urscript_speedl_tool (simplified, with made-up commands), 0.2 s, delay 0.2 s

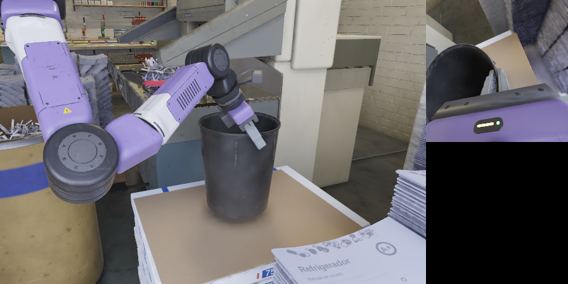R 121 291 768, 51 81 30, 30 16 -94, 9. Camera 1158, 0 36 93, 100 0 0

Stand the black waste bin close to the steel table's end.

speedl(in_tool([0.043, -0.127, 0.053, 0.00, 0.00, 0.00]), a=5)
rq_move(254)
